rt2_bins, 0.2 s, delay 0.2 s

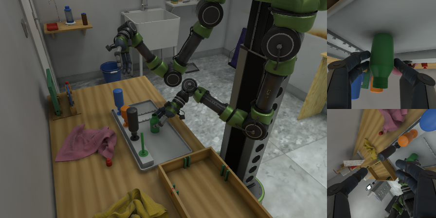R 538 -202 321, 25 67 -70, -51 -52 -69, 56, tips 0 -37 145, 12 36 147, -12 36 147. L 438 -81 63, 62 -34 -71, 49 87 0, 43, tips 0 31 145, 12 -30 147, -12 -28 147. Base. Camera 790 755 786, -35 -74 -58, -90 43 0

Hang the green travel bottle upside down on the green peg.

0 128 128 128 128 128 128 142 128 128 128 128 128 128 128 128 128 128 128 137 128 128 128 202 128 128 128 128 128 128 128 129 128 128 128 128
